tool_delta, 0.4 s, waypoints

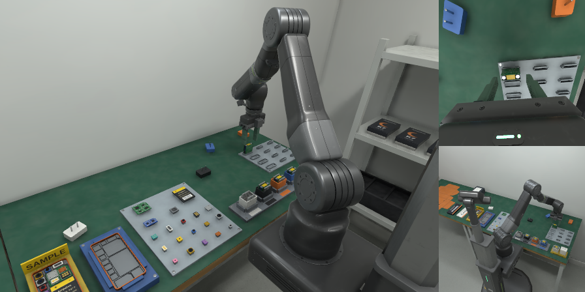R 169 566 1089, 0 100 0, 75 0 66, 61. Base. Camera 643, 3 48 87, 100 -6 0

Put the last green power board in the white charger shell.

R500499514500500500460 B500500500
